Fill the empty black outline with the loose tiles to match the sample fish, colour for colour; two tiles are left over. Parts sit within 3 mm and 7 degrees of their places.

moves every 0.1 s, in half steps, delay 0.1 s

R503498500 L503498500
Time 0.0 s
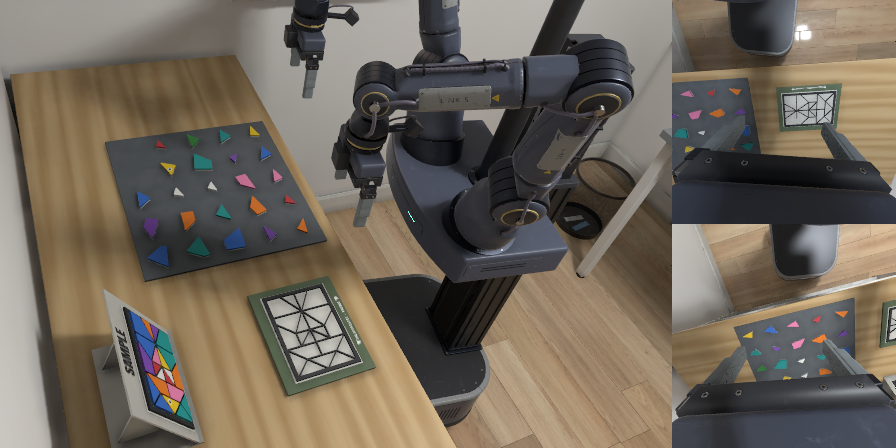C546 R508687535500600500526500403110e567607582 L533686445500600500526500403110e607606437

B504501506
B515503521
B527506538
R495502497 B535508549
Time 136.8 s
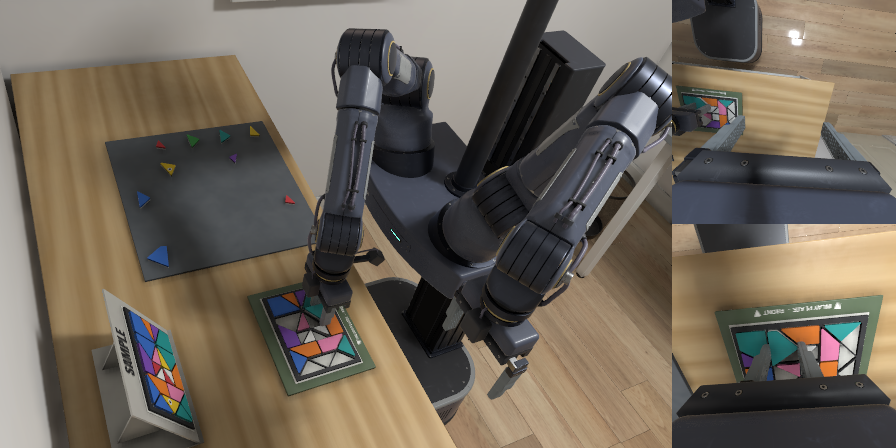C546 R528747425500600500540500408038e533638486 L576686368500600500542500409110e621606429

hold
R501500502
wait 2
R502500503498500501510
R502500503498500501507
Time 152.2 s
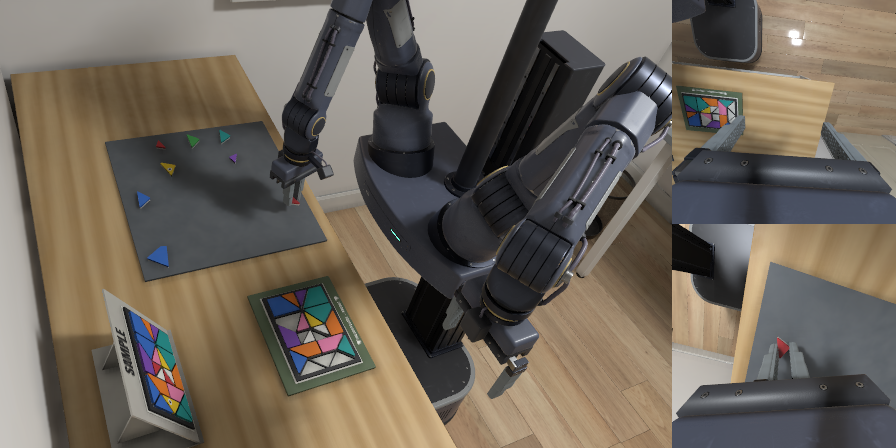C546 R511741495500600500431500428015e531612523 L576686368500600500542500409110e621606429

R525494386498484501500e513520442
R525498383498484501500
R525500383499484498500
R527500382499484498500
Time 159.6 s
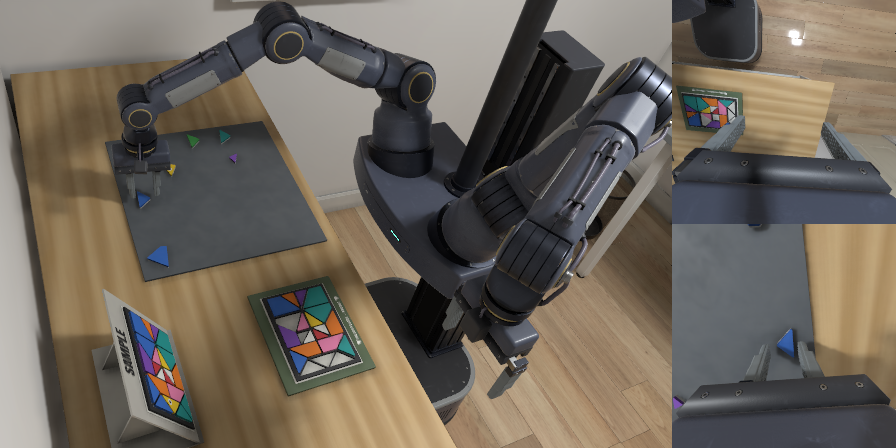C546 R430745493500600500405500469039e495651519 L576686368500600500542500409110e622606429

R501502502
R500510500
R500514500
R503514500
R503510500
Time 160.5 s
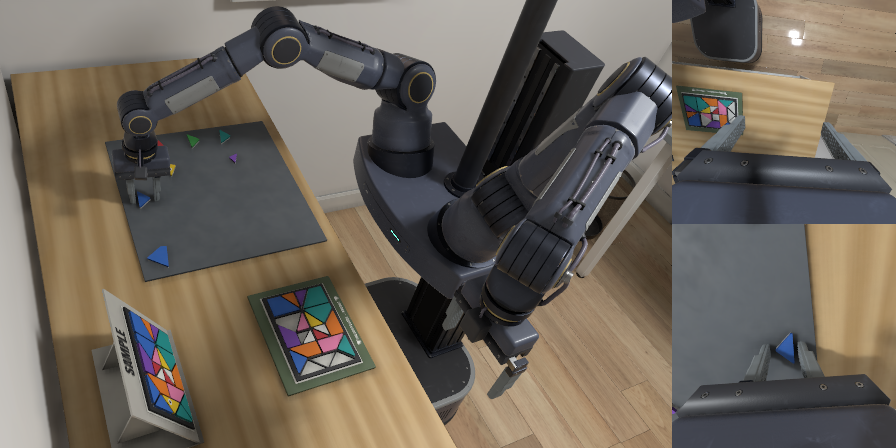C546 R430749493500600500405500469039e494653518 L576686368500600500542500409110e621606429

hold
hold
hold
hold
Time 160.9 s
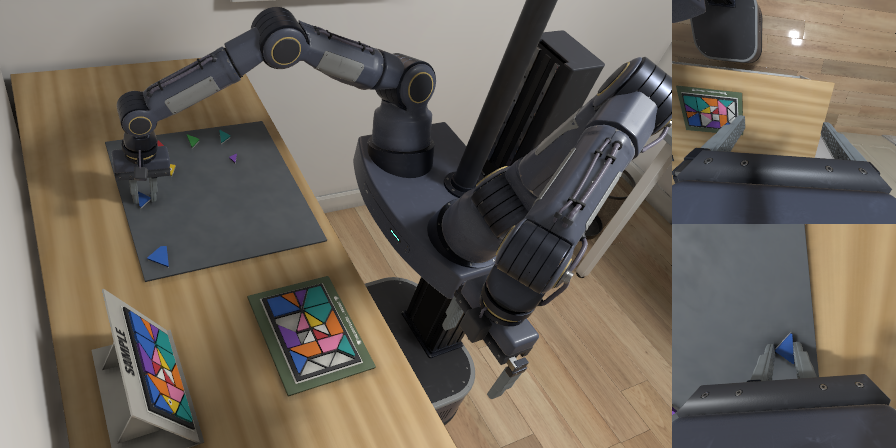C546 R430749493500600500405500469024e494653518 L576686368500600500542500409110e621606429

hold
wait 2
R501484502
R503470500
R513468490500494500500
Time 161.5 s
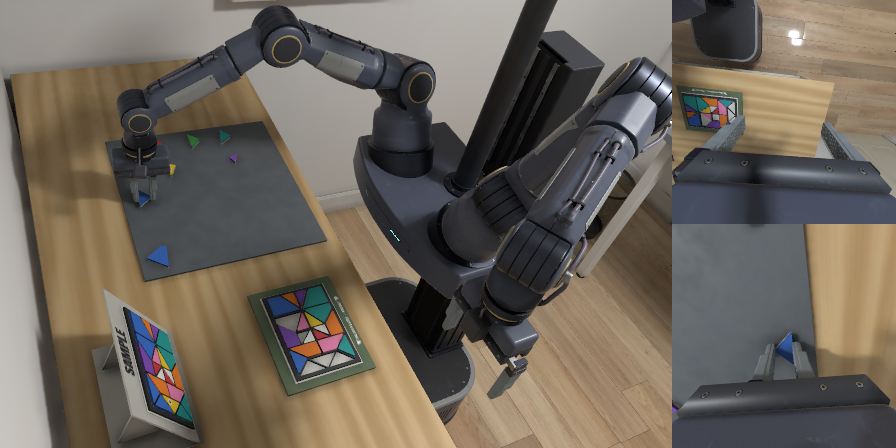C546 R430747493500600500405500469024e495653518 L576686368500600500542500409110e621606429

R526472477500488500500
R548476455500478500500
R567482437500468500500
R578488424500460500500e530470474
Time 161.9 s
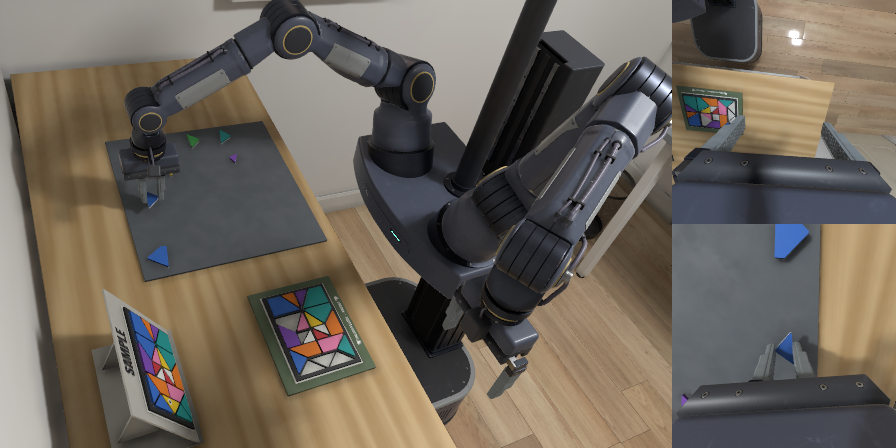C546 R437742486500600500410500457024e499646517 L576686368500600500542500409110e621606429

R587494416500456500500e532474470
R587498416500458500500e533482464
R589498415500458500500
R590498414500456500500
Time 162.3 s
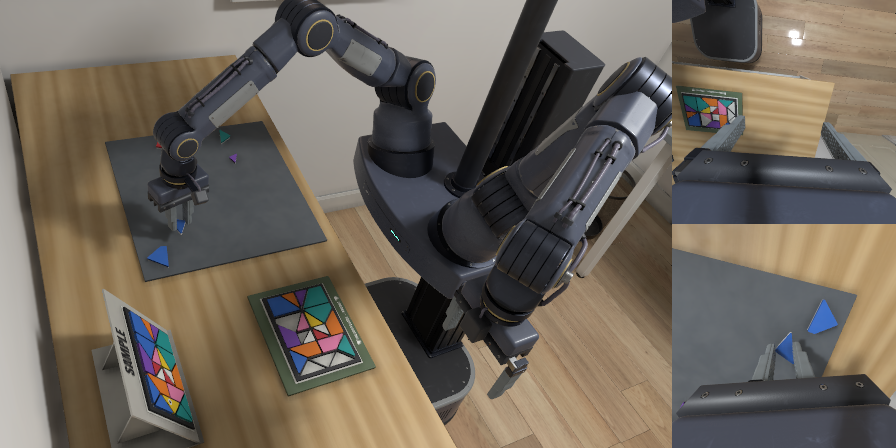C546 R456741467500600500428500430024e506640510 L576686368500600500542500409110e621606429

R587500416499456498500
R590500414499456498500
R587498414500458500500
R586498415500458500500
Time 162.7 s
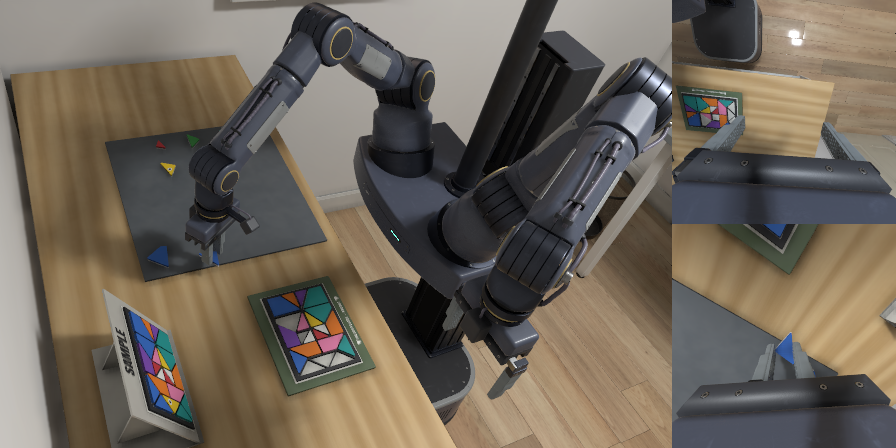C546 R475741448500600500455500411024e514639501 L576686368500600500542500409110e621606429

R589498415500456500500
R588500418499456498500
R585500418497456500500
R586504415498456501500
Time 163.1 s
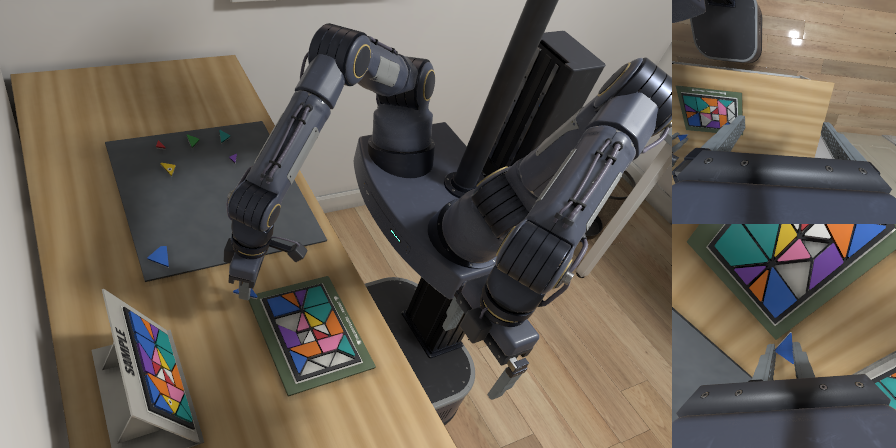C546 R494741428500600500487500401024e522641491 L576686368500600500542500409110e621606429

R589506415500458500500
R589510415500458500500
R585512418497458500500
R576512428499462498500
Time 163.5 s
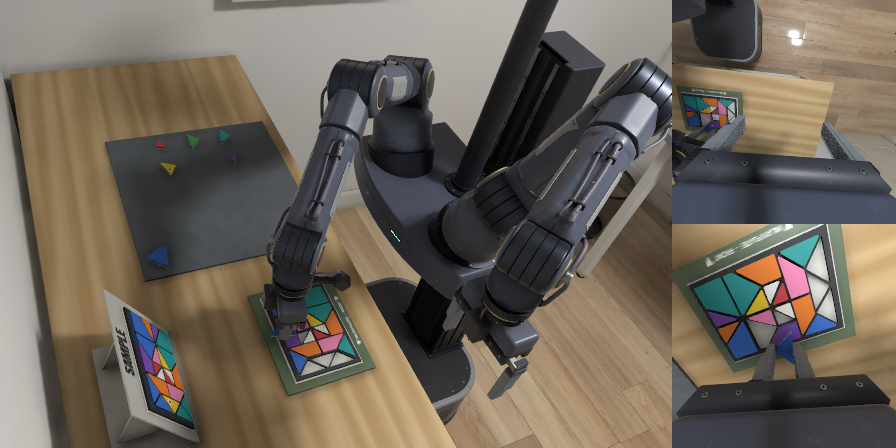C546 R513743409500600500520501402024e531650479 L576686368500600500542500409110e621606429

R563512441500468500500
R543510461498478501500
R521504481497490500500
R508500494
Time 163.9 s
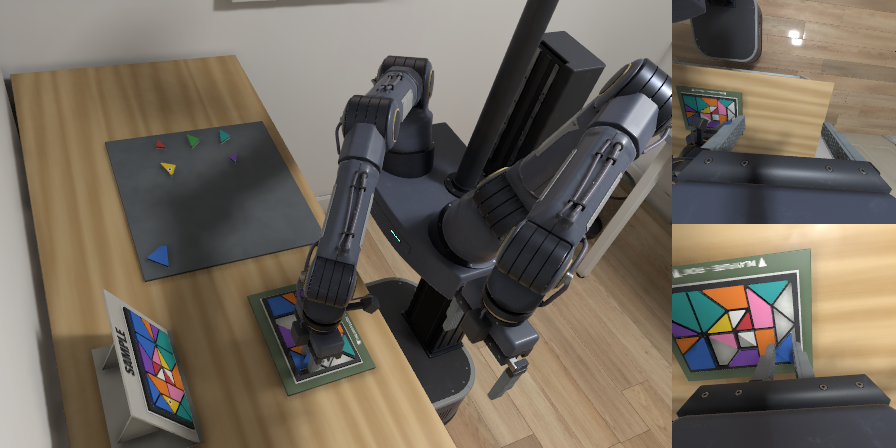C546 R524746397500600500539500408024e539661471 L576686368500600500542500409110e622606429

R501500502500500500500
hold
hold
R502502503
R502504503
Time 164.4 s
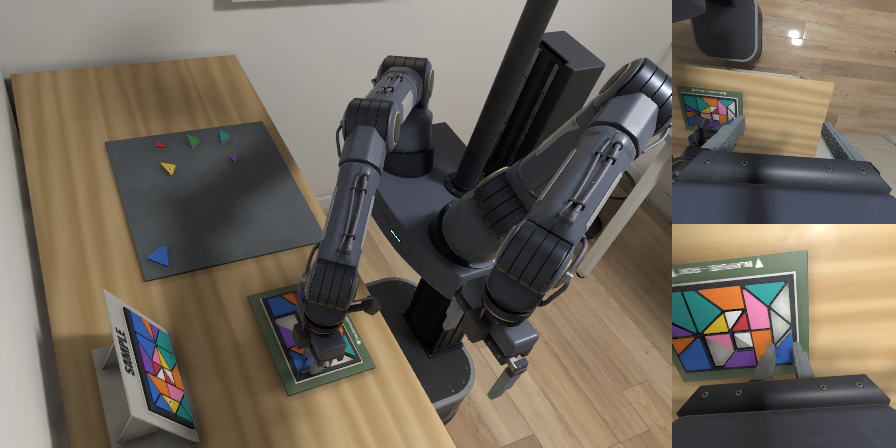C546 R525746397500600500540500408024e539662470 L576686368500600500542500409110e622606429

R500506503
R500504503
R500502503
R502500503
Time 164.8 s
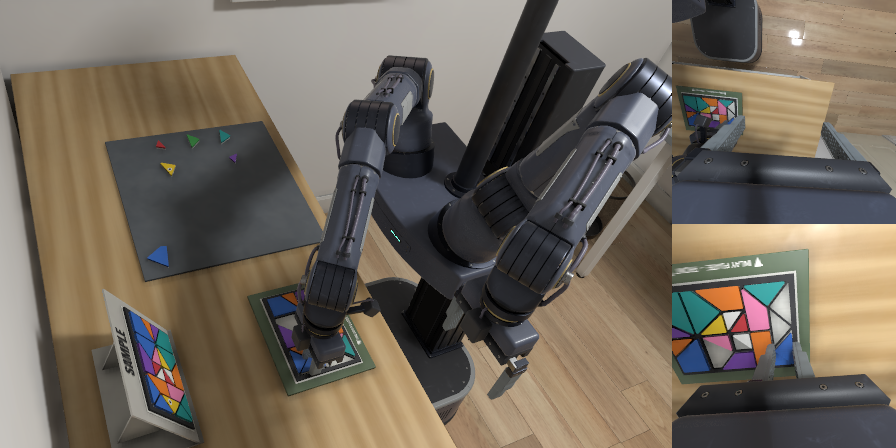C546 R525747397500600500540500408024e539663470 L576686368500600500542500409110e622606429

R501500502
hold
hold
R501500504500498500510
R501500504500498500506
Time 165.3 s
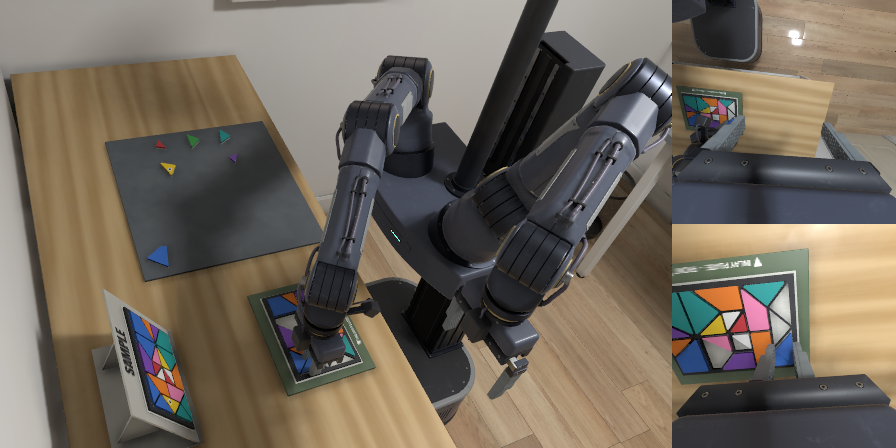C546 R525747397500600500540500408024e539663470 L576686368500600500542500409110e621606429

hold
hold
hold
hold
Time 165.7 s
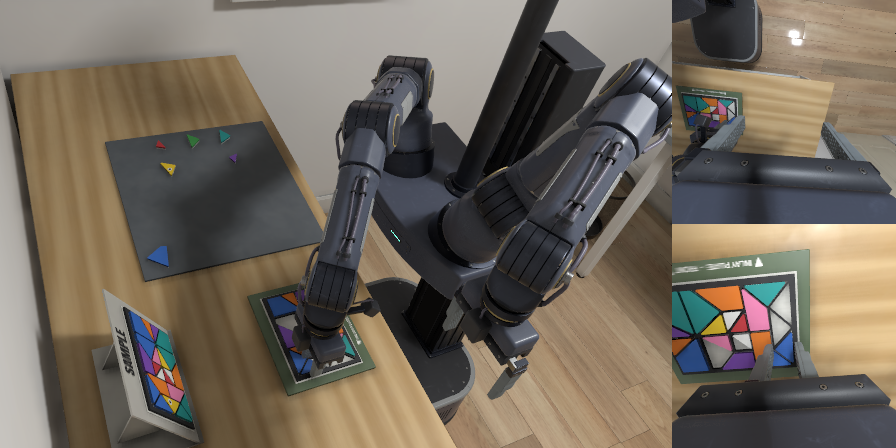C546 R525747397500600500541500409030e539663470 L576686368500600500542500409110e621606429

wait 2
R501488502
R498478504
R489472511498494501500
R474476523500486500524
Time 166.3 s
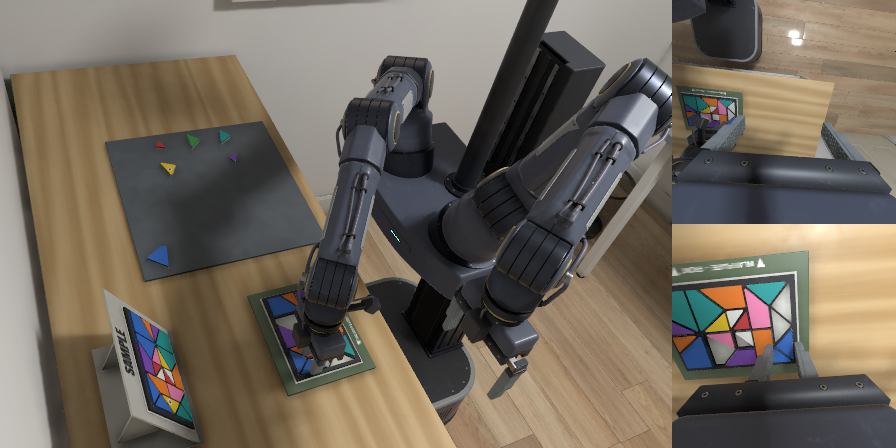C546 R524745397500600500541500409030e539662470 L576686368500600500542500409110e621606429

R447480539500474500500
R422484556500462500500
R405490567500452500500
R400494571500448500500
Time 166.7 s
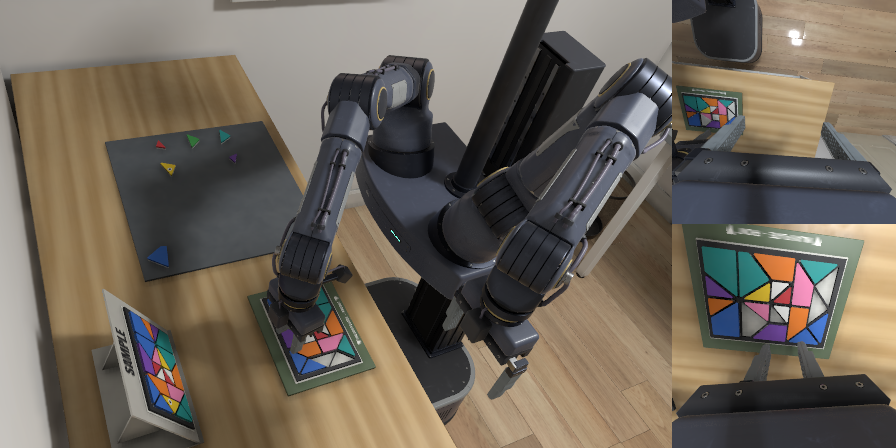C546 R511741407500600500561500421045e532655476 L576686368500600500542500409110e621606429

R399498572500448500500e429488556
R396498574500448500500
R396498574500448500500
R397500576500446500500
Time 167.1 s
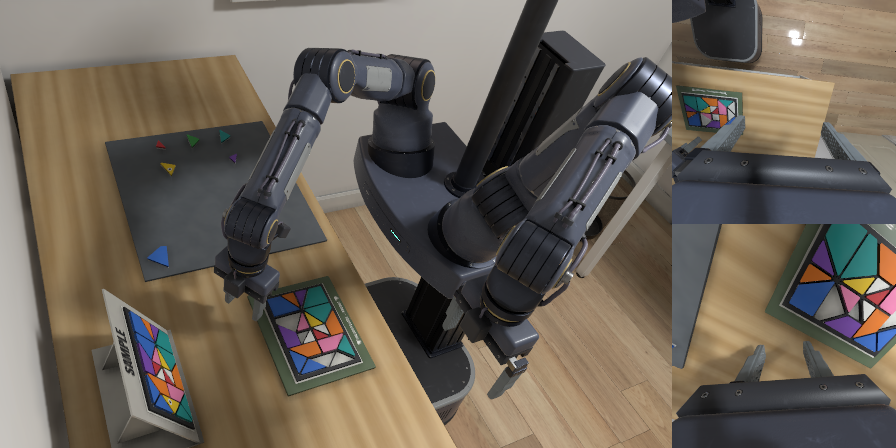C546 R488741422500600500587500451054e517651488 L576686368500600500542500409110e621606429

R400504573500448500500
R397506573500448500500
R397508573500446500500
R397512573500448500500
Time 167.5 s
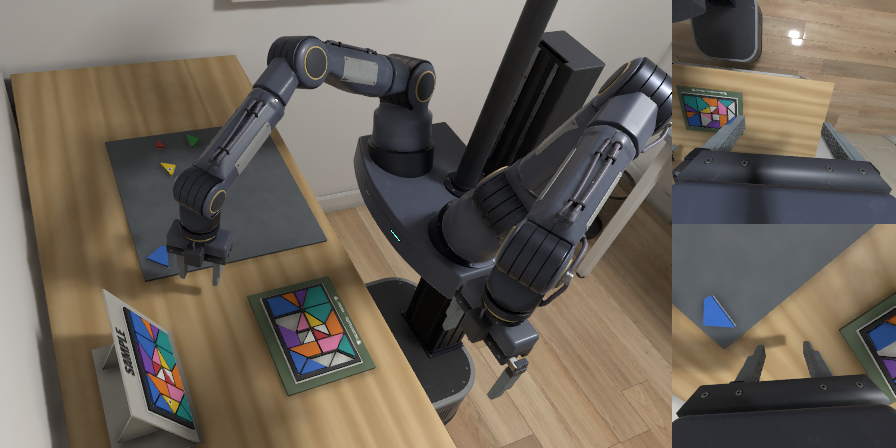C546 R465742438501600500599499489054e504654500 L576686368500600500542500409110e621606429

R411512565498454501500
R428510554500462503500
R453506534501474502500
R476504519500486500500
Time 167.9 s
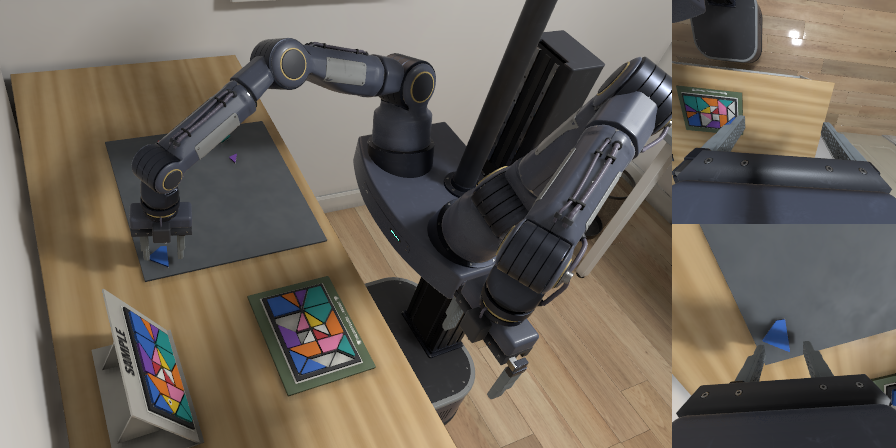C546 R447745451500600500598500521054e496661508 L576686368500600500542500409110e621606429

R492502509
R498500504
hold
hold
R500506503
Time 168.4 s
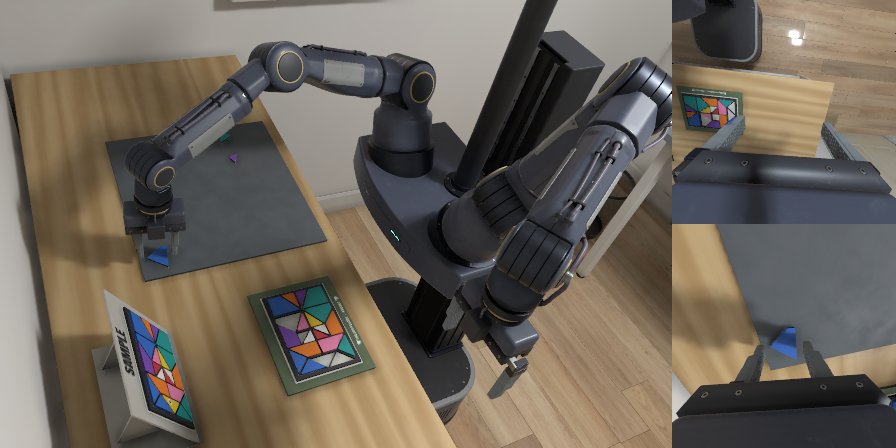C546 R445745453500600500597500525054e495663509 L576686368500600500542500409110e621606429

R498512504
R498514504
R500512503
R501508502
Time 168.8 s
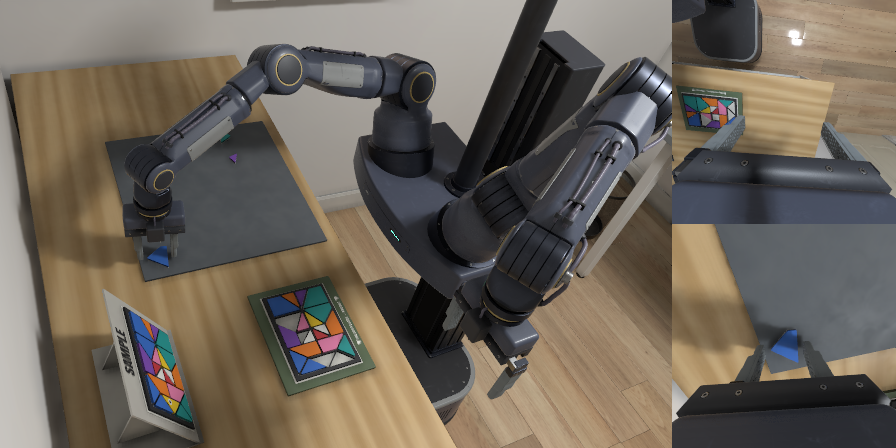C546 R444748453500600500597500525054e495665508 L576686368500600500542500409110e621606429

R501504502
hold
hold
R501498502500500500476
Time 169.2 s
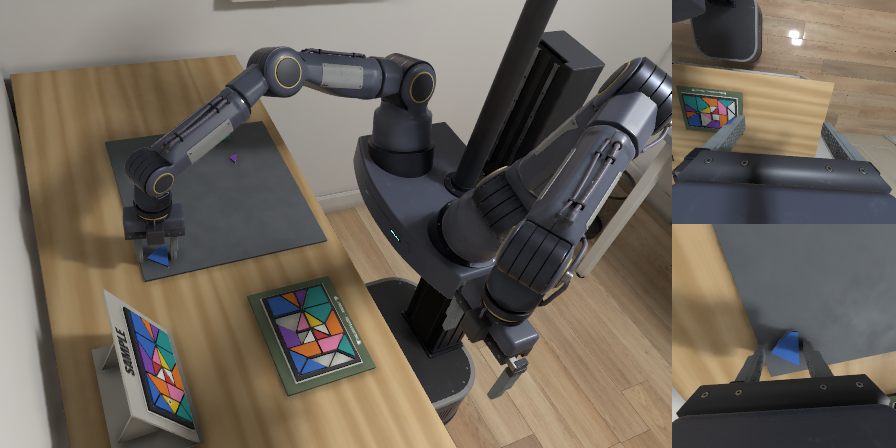C546 R444749453500600500597500525054e495666508 L576686368500600500542500409110e621606429

hold
hold
hold
hold
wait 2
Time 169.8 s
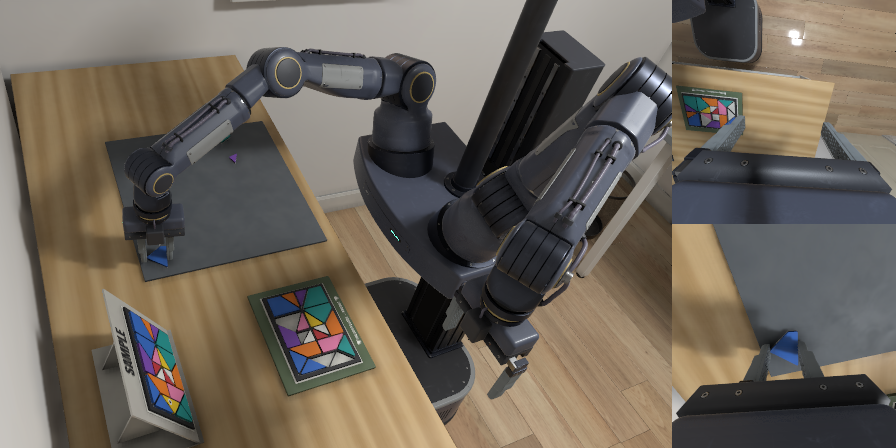C546 R444749453500600500597500525038e495666508 L576686368500600500542500409110e621606429

hold
R502484503
R504470502500498500500
R515466496500490500500
R530472489500480500500
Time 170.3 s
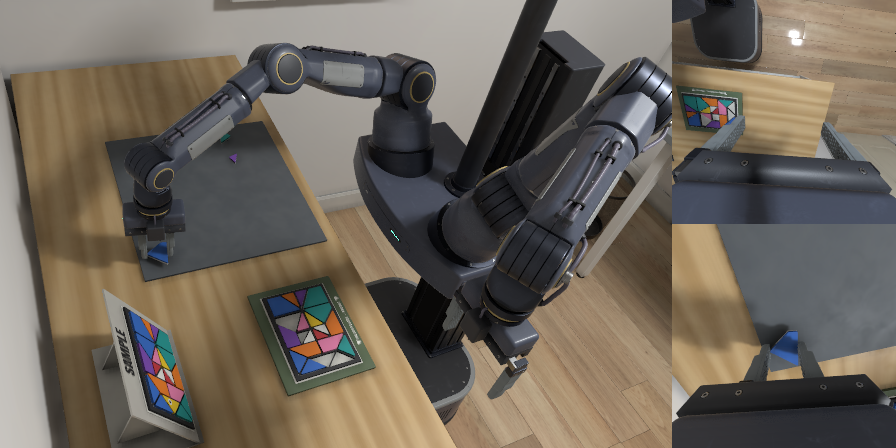C546 R445745452500600500596500526038e495664508 L576686368500600500542500409110e621606429

R557478476500460500500
R581482464500442500500
R596488457500432500500
R604494454500428500500
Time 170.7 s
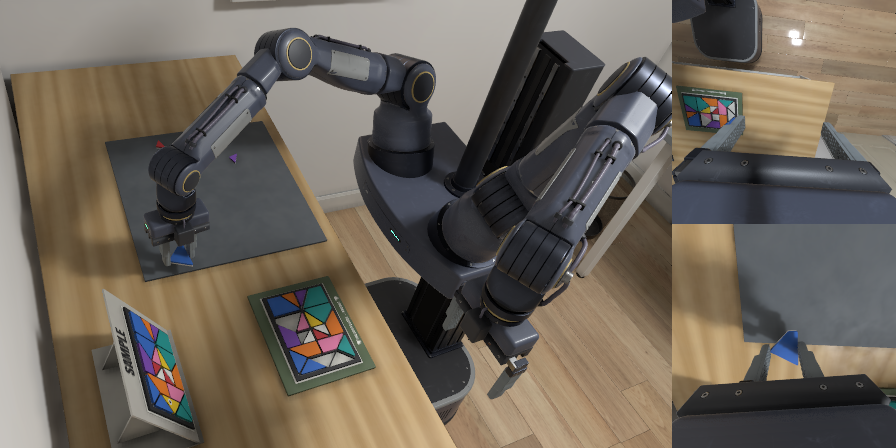C546 R459741446500600500582500558038e498656508 L576686368500600500542500409110e621606429

R607498454500426500500e519482485
R608500453499424498500
R607502452499424498500
R607508454500426500500
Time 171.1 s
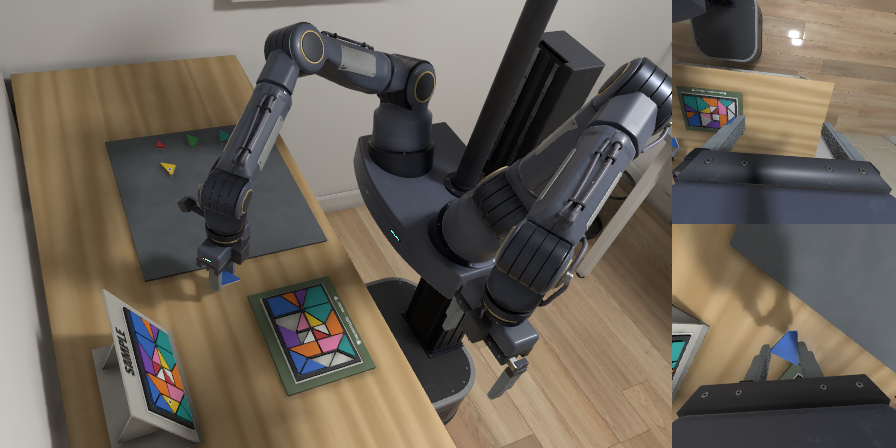C546 R482741435500600500537500593038e503651504 L576686368500600500542500409110e621606429

R610512452500424500500
R604512454499426498500
R593512460499434498500
R578510467497446500500
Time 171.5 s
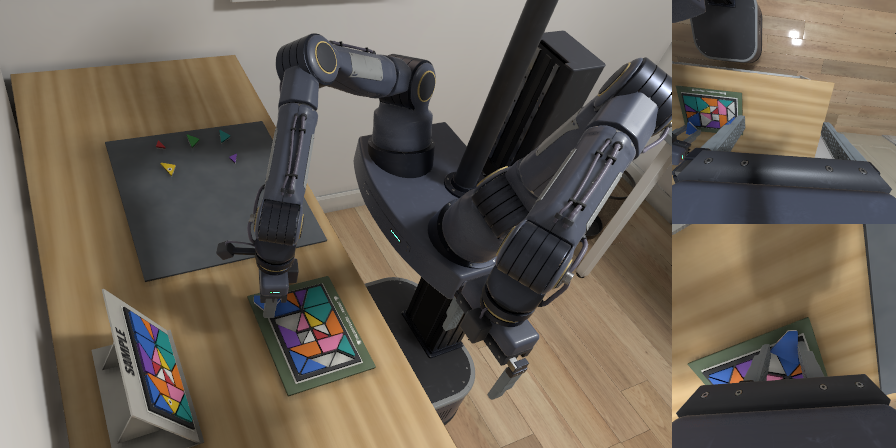C546 R505744424501600501482500598038e508652496 L576686368500600500542500409110e621606429

R554508478498464501500
R528506491500480500500
hold
hold
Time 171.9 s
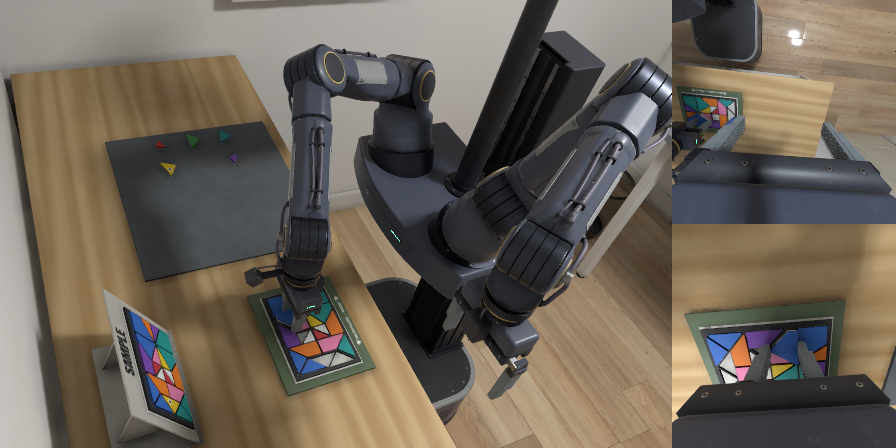C546 R515746420500600500458500591038e512654491 L576686368500600500542500409110e621606429

hold
R501498502
hold
R501502502500498500500
R502506503
R501506504
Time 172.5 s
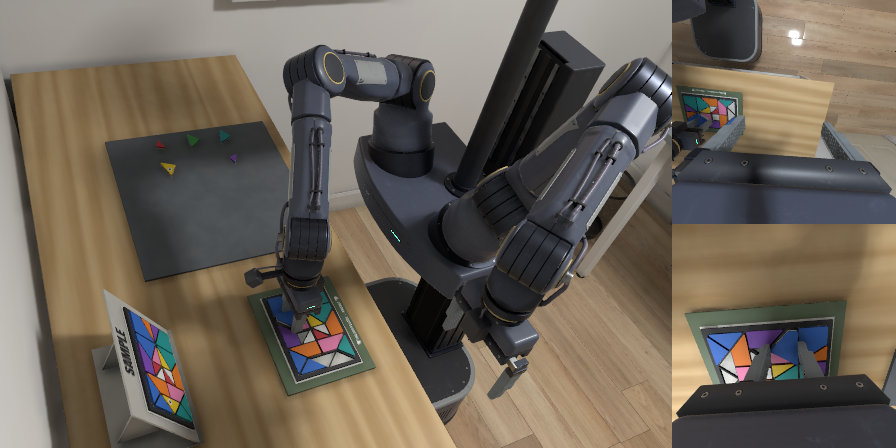C546 R515746419501600500458500591038e512654491 L576686368500600500542500409110e621606429

R500504503
R501504502
hold
hold
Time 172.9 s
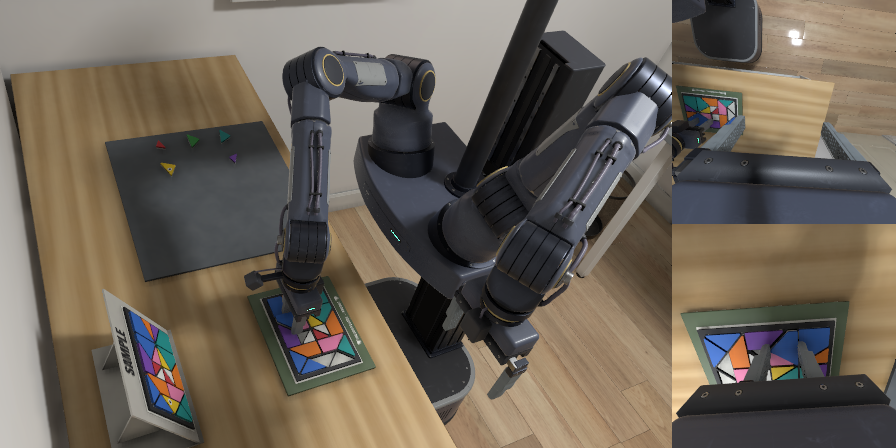C546 R515747420501600500458500591038e512655490 L576686368500600500542500409110e621606429

R500500503500500500510
R500500503500500500506
hold
hold
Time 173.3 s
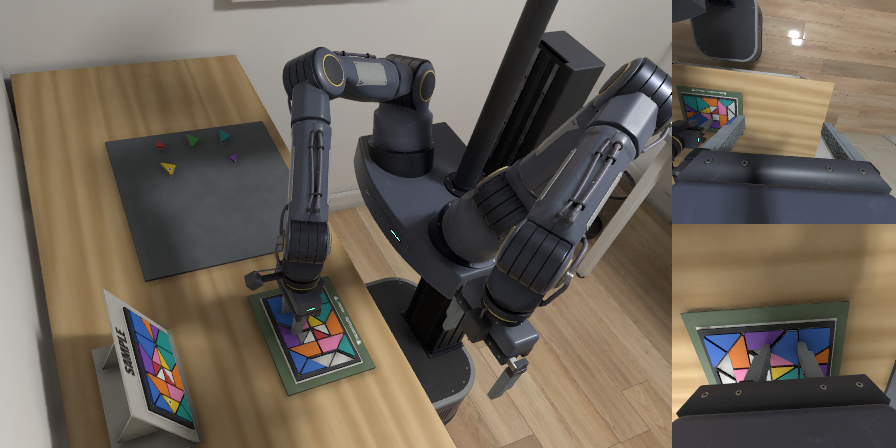C546 R515747420500600500458500591044e512655490 L576686368500600500542500409110e621606429

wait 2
R501492502
R501486502
R501484502
R501488504498500501460
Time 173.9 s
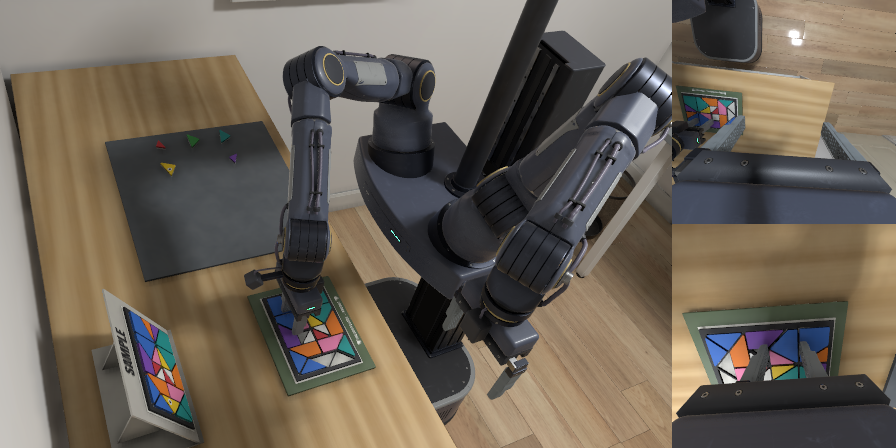C546 R515746419500600500458500591044e512654491 L576686368500600500542500409110e621606429

R498494507500498500460
R495498507500500500460
R495498507
R498498507500500500468
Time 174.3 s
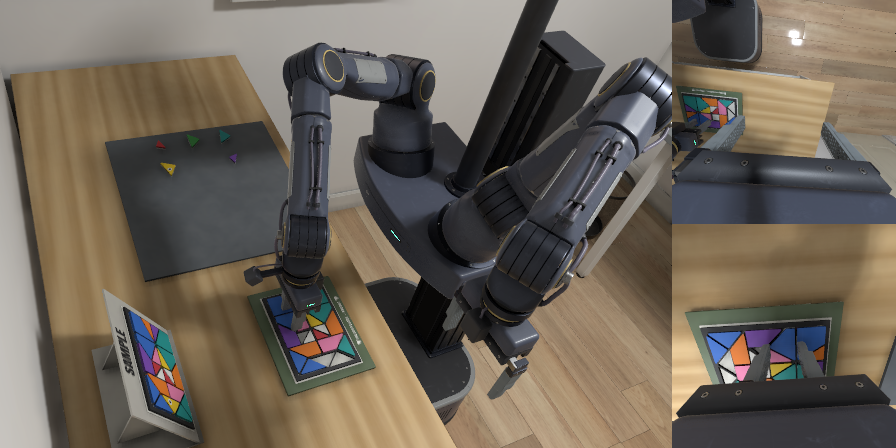C546 R514745420500600500458500591032e512653491 L576686368500600500542500409110e621606429

R498502504
R500508503
R501510502
R501508502
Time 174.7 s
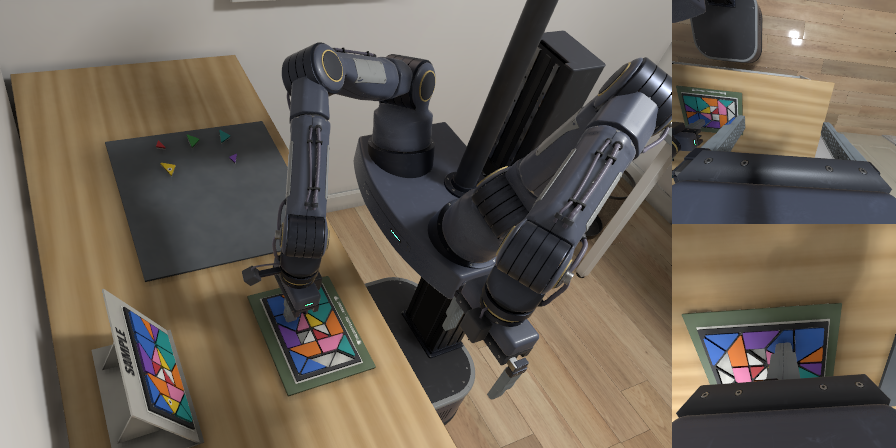C546 R514746421500600500458500591000e511654492 L576686368500600500542500409110e621606429

R498502504
hold
R500498503
R500498500
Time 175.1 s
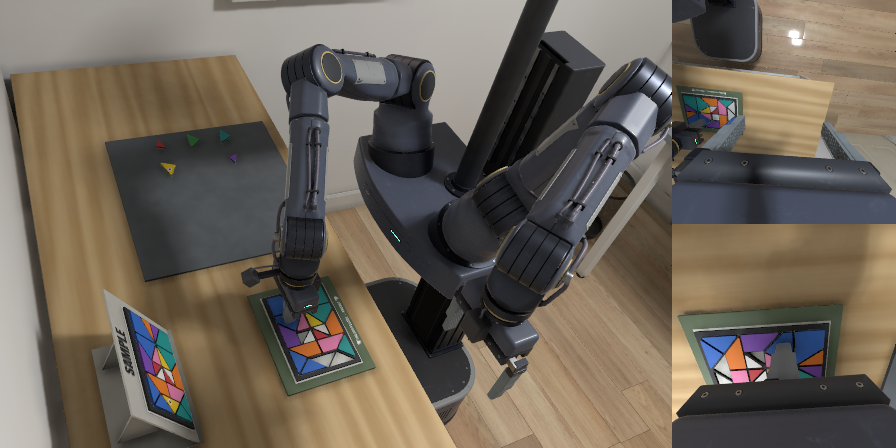C546 R513747421500600500458500591000e511654492 L576686368500600500542500409110e621606429

R503498498
hold
R506500501
R505500503
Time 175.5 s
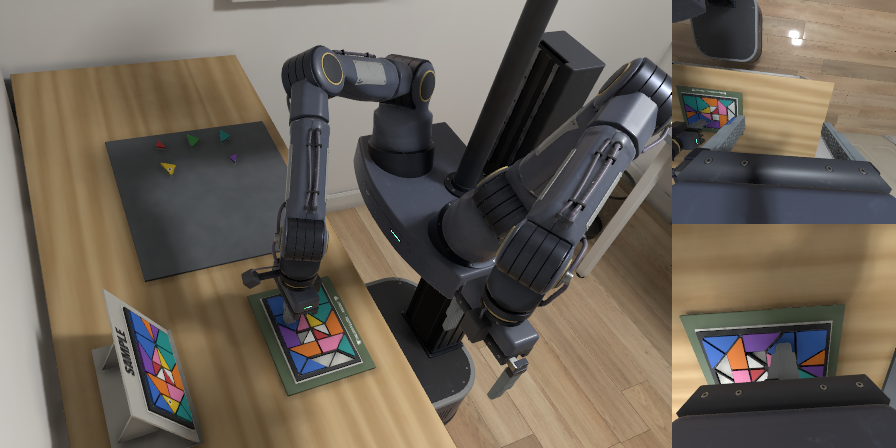C546 R514747420501600500457500591000e512655491 L576686368500600500542500409110e621606429

R505498506
R502498509
R498498507
R497498505
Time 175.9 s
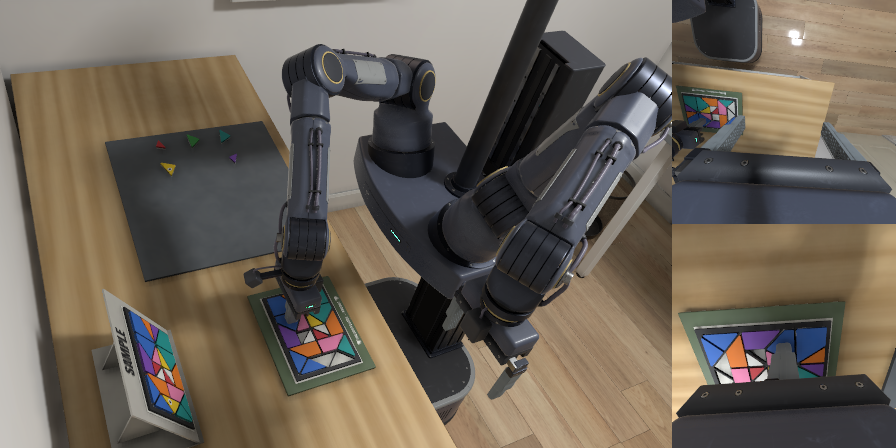C546 R514747421500600500457500591000e511654491 L576686368500600500542500409110e621606429

R497498502
R496498501
R500500500
R504500499
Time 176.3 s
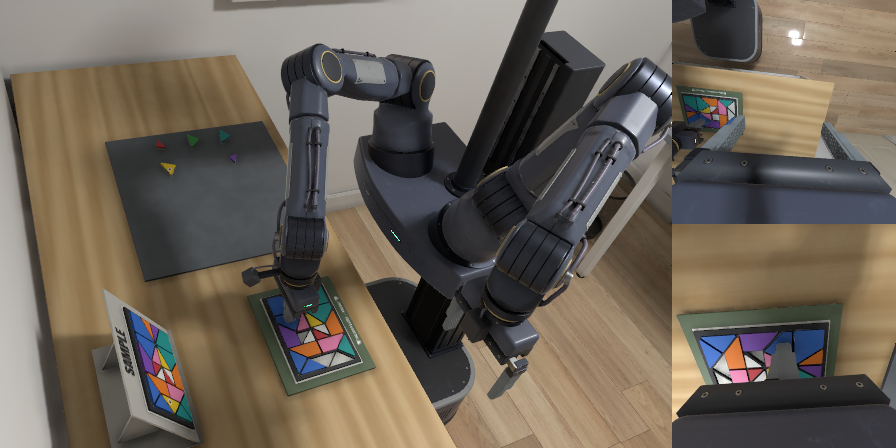C546 R513747421500600500458500591000e511654492 L576686368500600500542500409110e621606429

R504494499
R501488502
R500488503
hold
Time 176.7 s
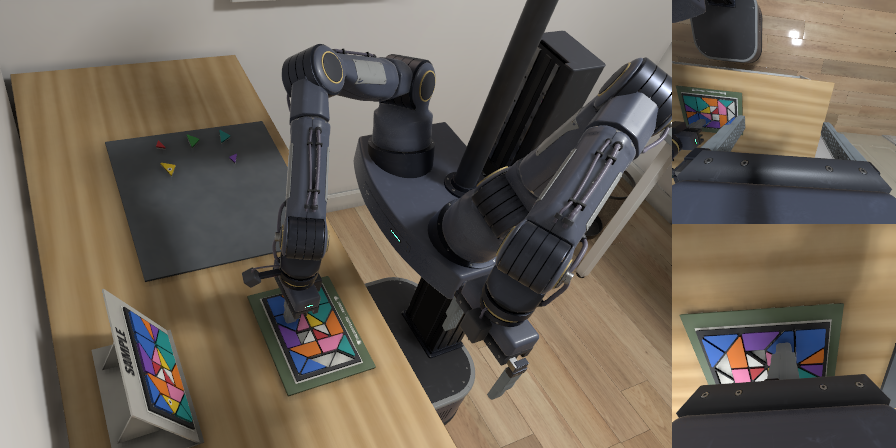C546 R514746421500600500458500591000e512654491 L576686368500600500542500409110e621606429

hold
hold
R502492503
R499484506
R491480515498504501500
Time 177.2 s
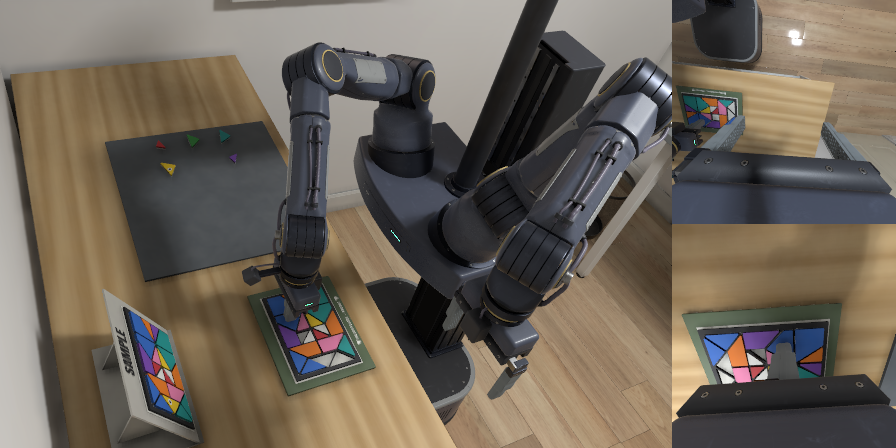C546 R514745421501600501458500591000e512653492 L576686368500600500542500409110e621606429

R479482532500508500530
R460486559500516500500
R441488584500524500500e462470571
R431494600500528500500e459472583
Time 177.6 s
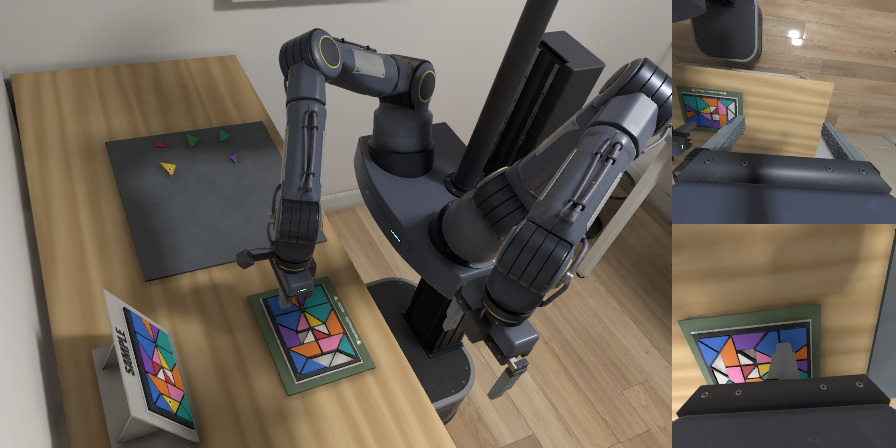C546 R509742428500600500464500593000e509648498 L576686368500600500542500409110e621606429

R424498608500532500500
R426498609500532500500
R424498613500532500500
R424498613502532499500
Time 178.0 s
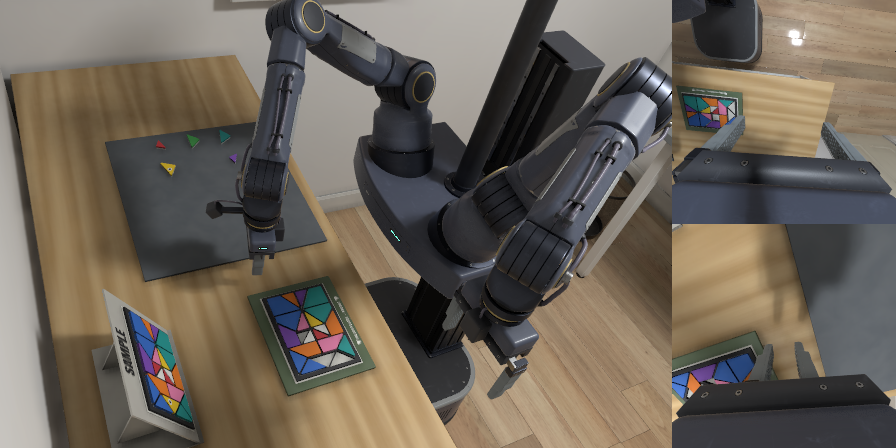C546 R493741450500600500486500599030e501642517 L576686368500600500542500409110e621606429

R422498612502532499500
R424498608500530500500
R424498608500532500500
R427500608500532500500
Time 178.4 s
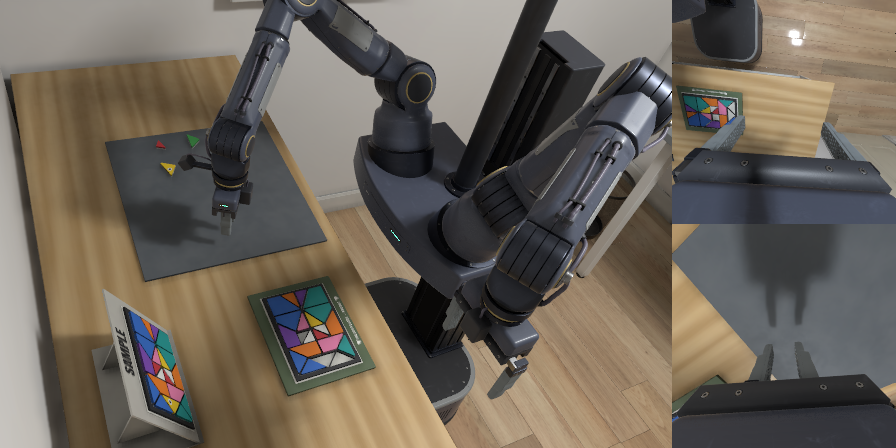C546 R476741474500600500511500599030e498638535 L576686368500600500542500409110e621606429

R424500611501532502500
R423500609501532502500
R422500612500532500500
R423502609500532500500
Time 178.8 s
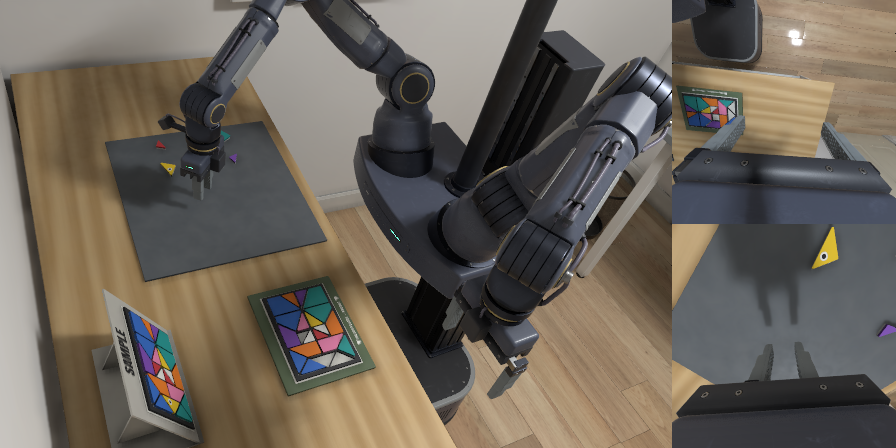C546 R459741498500600500534500594030e498637550 L576686368500600500542500409110e621606429

R424506608500530500500
R426510606500530500500
R426512609501532502500
R436512593501528502500
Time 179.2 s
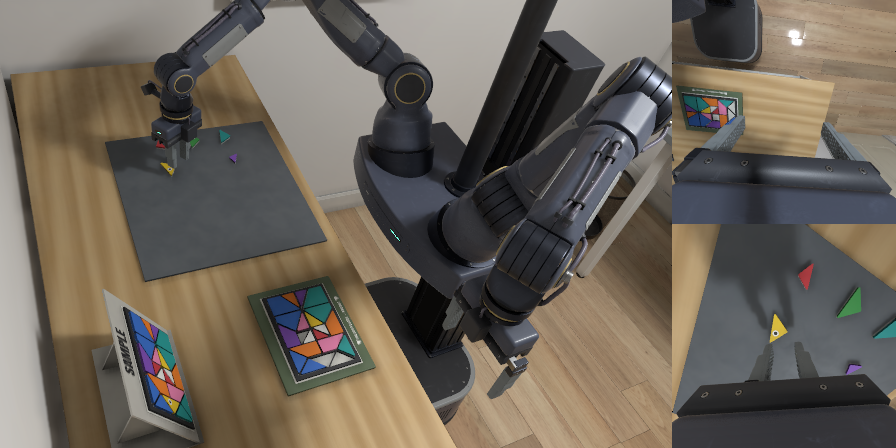C546 R442742522501600499556500583030e496642560 L576686368500600500542500409110e621606429

R447510578500522500500
R465508553500514500500
R481506528501508502500
R495500509
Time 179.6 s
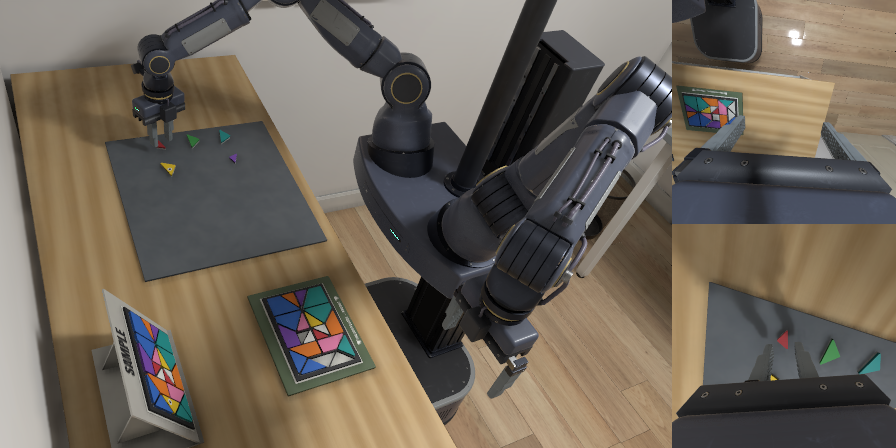C546 R430745540501600499569500572030e494648565 L576686368500600500542500409110e621606429

hold
R503498500500500500500
hold
R502500499500502500500
R500506497500506500500
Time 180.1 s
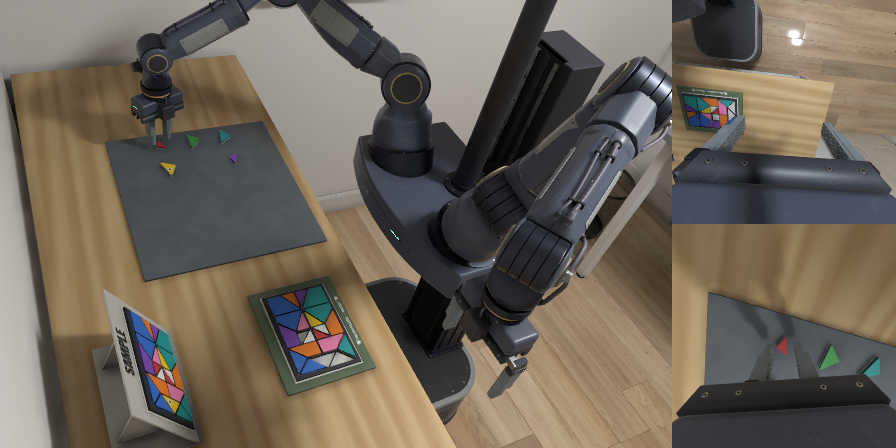C546 R429745541500600500570500571030e493649565 L576686368500600500542500409110e621606429

R499512496500510500500
R500514497500508500500
R501512502
R501508502
